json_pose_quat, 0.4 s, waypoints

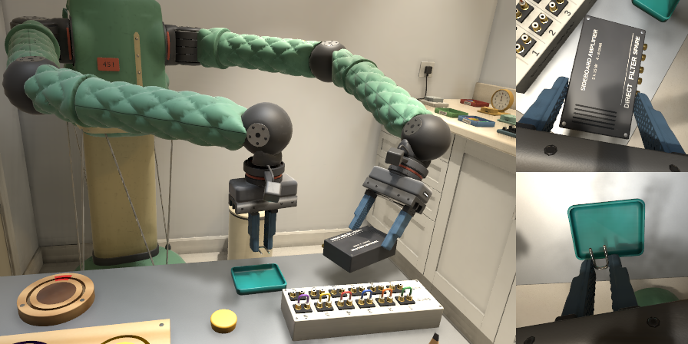R 986 140 68, 2 2 -100, -4 -100 -2, 16. L 1043 339 82, 11 -55 -83, -99 -16 -2, 70. Camera 1551 -139 428, -85 40 -34, 40 91 5
{"right": {"position": [0.986, 0.140, 0.068], "rotation": [0.008, -1.000, 0.022, -0.011], "gripper": 0.016}, "left": {"position": [1.043, 0.339, 0.082], "rotation": [0.182, 0.728, -0.620, 0.229], "gripper": 0.070}}

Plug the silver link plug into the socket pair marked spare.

{"right": {"position": [0.930, 0.195, 0.088], "rotation": [0.054, -0.997, -0.022, -0.050], "gripper": 0.000}, "left": {"position": [1.022, 0.300, 0.124], "rotation": [0.130, 0.706, -0.660, 0.221], "gripper": 0.060}}
